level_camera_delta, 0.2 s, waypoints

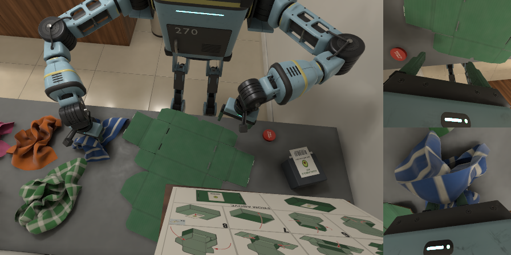R -384 874 376, 0 100 1, -97 0 26, 31. L 184 754 394, -7 100 4, -93 -8 36, 100. Base. Camera 896, 3 90 44, 100 -3 0

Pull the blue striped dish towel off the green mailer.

R532496530500501500540 L500500500500500500499 B499500500
